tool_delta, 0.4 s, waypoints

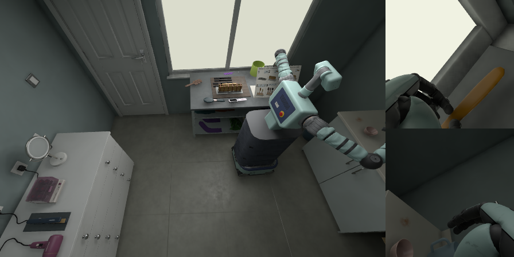R 1286 931 627, 37 92 15, 42 -30 86, 72, tips 13 -3 105, 17 81 105, 4 82 105. L 908 1214 1642, -1 100 0, -8 0 -100, 3, tips 15 -27 90, 16 -49 91, 6 -37 54. Base. Camera 1996, -3 82 57, 100 4 0

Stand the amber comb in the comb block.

R500500500500500500501t500500500i500500500m500500500 L501500472500500500497t500494497i501506497m500499499 B500500500
